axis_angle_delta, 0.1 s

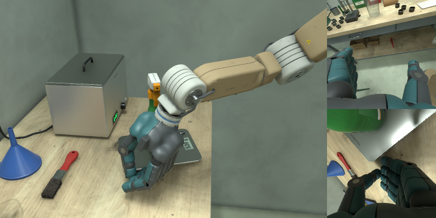R 539 -569 43, 30 -30 -90, -32 86 -39, 0, tips 0 -13 180, 43 8 183, 14 8 183, -14 8 183, -43 8 183. L 576 310 114, 59 -52 -61, -74 -65 -17, 156, tips 0 97 180, 43 -93 183, 14 -93 183, -14 -93 183, -43 -93 183. Camera 871 -14 573, -53 -70 -48, -80 61 -1

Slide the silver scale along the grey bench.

right position: 0.0 0.0 -0.5; gripper: 0.0; thumb: 0.0 1.0 -0.5; index: 0.0 -0.5 -0.1; middle: 0.0 -0.5 -0.1; ring: 0.0 -0.5 -0.1; little: 0.0 -0.5 -0.1
left position: 0.0 0.0 0.0; rotation: -0.39 -0.90 0.21 0.1
